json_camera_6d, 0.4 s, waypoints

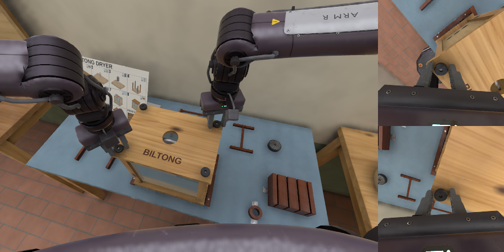R 88 -8 543, -1 59 81, -99 12 -10, 33. L -203 64 491, 0 59 81, 84 -44 32, 33. Base. Head -4 54. Camera 739, 0 -58 -81
{"right": {"position": [0.088, -0.008, 0.543], "rotation": [0.154, 0.799, -0.582, -0.988, 0.120, -0.096], "gripper": 0.033}, "left": {"position": [-0.203, 0.064, 0.491], "rotation": [-0.544, -0.680, 0.492, 0.839, -0.441, 0.319], "gripper": 0.033}, "base": [0.000, 0.000, 0.000], "head": [-0.068, 0.942]}

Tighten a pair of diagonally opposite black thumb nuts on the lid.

{"right": {"position": [0.089, -0.008, 0.542], "rotation": [0.795, 0.491, -0.355, -0.606, 0.644, -0.468], "gripper": 0.033}, "left": {"position": [-0.203, 0.064, 0.491], "rotation": [-0.975, -0.179, 0.132, 0.222, -0.789, 0.573], "gripper": 0.033}, "base": [0.000, 0.000, 0.000], "head": [-0.068, 0.942]}
